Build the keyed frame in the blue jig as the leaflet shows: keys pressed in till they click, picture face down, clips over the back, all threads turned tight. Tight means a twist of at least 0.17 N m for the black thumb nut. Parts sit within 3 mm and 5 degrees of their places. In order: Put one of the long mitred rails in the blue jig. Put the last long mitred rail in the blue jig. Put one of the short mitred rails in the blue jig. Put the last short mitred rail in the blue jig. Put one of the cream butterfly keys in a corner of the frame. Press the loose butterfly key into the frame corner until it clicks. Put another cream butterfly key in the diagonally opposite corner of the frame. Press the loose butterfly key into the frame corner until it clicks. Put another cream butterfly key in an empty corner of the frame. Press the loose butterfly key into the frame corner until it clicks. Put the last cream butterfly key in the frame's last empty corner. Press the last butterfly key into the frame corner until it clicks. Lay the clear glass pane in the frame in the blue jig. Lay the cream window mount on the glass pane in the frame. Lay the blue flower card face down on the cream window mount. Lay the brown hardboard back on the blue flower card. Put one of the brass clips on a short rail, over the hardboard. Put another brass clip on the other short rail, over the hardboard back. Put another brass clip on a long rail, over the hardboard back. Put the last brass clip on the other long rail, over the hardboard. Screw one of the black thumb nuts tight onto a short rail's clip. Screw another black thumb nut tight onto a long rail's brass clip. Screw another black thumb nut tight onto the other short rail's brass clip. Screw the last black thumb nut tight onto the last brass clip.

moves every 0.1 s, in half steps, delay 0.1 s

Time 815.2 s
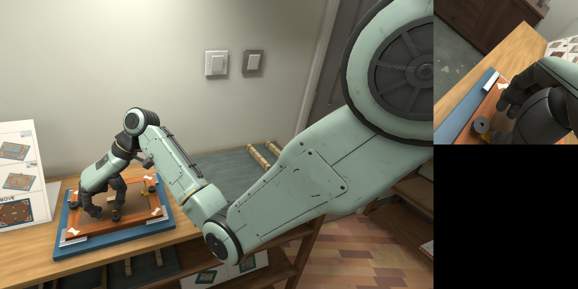C531 R431628367500600500411500455029t519532648i531580650m508580650r487548579e515602330

R481510481
R495514492
R504510498
R507504500
R519500507
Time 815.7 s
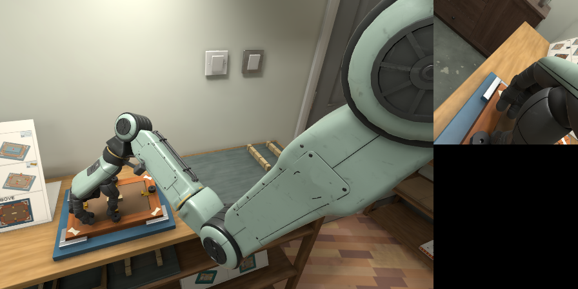C531 R428630364500600500410500455029t519532648i531580650m508580650r487548579e514602329

R532500513
R541502502t501497501
R541504487
R527504483t504495502
R511502490t506497501
